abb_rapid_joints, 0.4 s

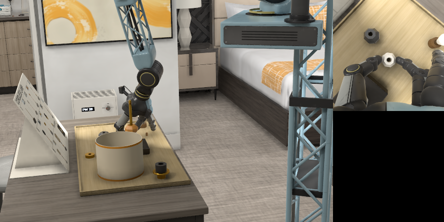R joints -30 68 -13 126 19 -35 123, 580 68 45, 45 -19 -87, -38 -92 0, 35, tips 0 -29 176, 30 116 164, 0 29 178, -30 114 166. Torso joints 769. Camera -218 1822 683, 33 -90 -28, -94 -33 -3
MoveAbsJ [-30.4,68.3,-12.6,126.4,18.7,-34.9,122.8], vmax, fine, tool0;
g_MoveTo 34.6;
Set_thumb [0.0,-29.2,175.6];
Set_index [30.3,115.9,164.2];
Set_middle [0.0,28.6,177.6];
Set_ring [-30.3,114.2,165.8];
Set_torso [768.7];

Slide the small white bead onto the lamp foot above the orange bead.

MoveAbsJ [-32.2,61.5,-14.2,130.4,19.7,-31.6,122.6], vmax, fine, tool0;
g_MoveTo 19.8;
Set_thumb [0.0,-22.5,174.0];
Set_index [30.3,103.1,172.7];
Set_middle [0.0,17.2,174.6];
Set_ring [-30.3,106.8,171.2];
